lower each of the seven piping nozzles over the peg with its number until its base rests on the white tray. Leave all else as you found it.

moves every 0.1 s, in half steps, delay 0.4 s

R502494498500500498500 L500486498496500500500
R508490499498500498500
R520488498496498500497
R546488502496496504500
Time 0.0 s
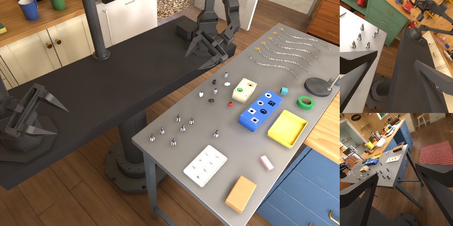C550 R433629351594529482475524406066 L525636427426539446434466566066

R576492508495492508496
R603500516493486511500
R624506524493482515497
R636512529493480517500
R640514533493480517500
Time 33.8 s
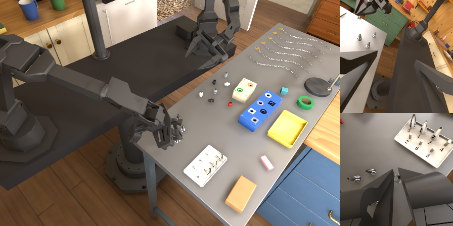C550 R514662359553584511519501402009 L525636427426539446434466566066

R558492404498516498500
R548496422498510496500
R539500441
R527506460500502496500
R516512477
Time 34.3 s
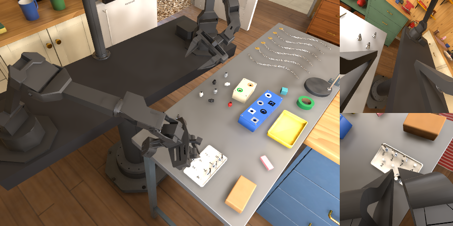C550 R527660340552585505507501400009 L525636427426539446434466566066

R509506489
hold
hold
hold
R504496496
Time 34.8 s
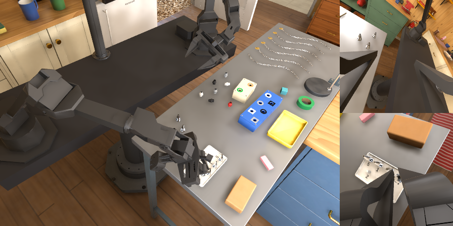C550 R532665331552585504504502400009 L525636427426539446434466566066

R502510498500500498500
R500526498500500498500
R500538498
R500538498
R500534496
R502524496
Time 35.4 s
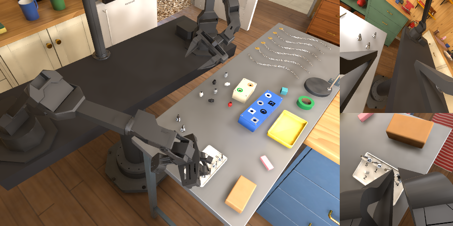C550 R533666331553585504505501400009 L525636427426539446434466566066

R502514496
hold
hold
hold
R500500498500500498512
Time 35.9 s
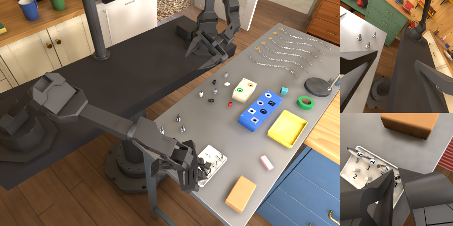C550 R532675331552585504505502400009 L525636427426539446434466566066

hold
hold
hold
R500492496
hold
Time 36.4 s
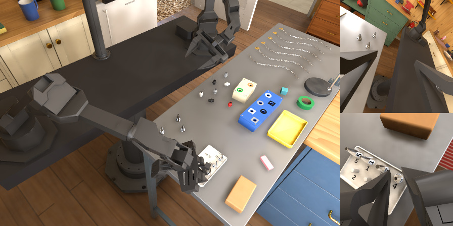C550 R533675331553585504505502400021 L525636427426539446434466566066

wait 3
R506448496498500494500
R508410499497500490500
R499384514497496490500
R485364533495492490503
R469356566495486486500
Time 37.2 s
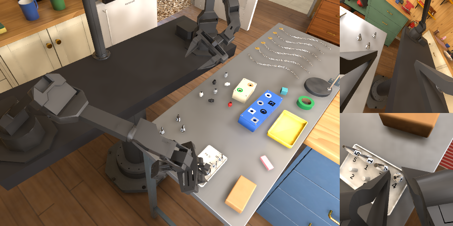C550 R532676331553585504505502400021 L525636427426539446434466566066

R448372598495482486506
R434400619495478486500
R428418627497476486505
R424432628497476488500
R422442626497476488504
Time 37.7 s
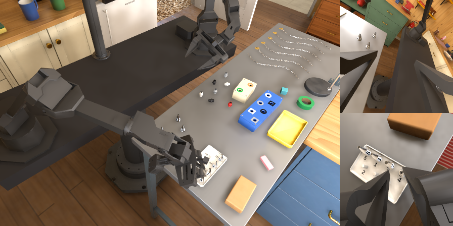C550 R530669334551586506508502400024 L525636427426539446434466566066

R420454624497478488500
R420464620497478488500
R429476607497484490500
R443488590499488490500
R461506563498494494500
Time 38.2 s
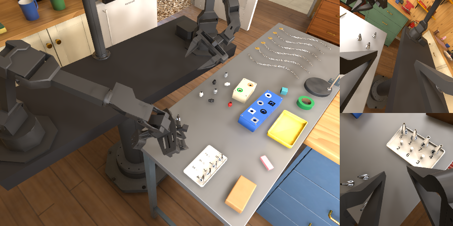C550 R515663357551585513523501403038 L525636427426539446434466566066

R477522538500496498500
R488514519
hold
R500496506500500498500
hold
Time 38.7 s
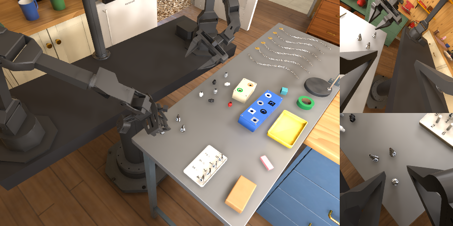C550 R501666376550585518533500406038 L525636427426539446434466566066

hold
R502500502500500498497
R500506502500500498496
R500518502
R498528500500500498496
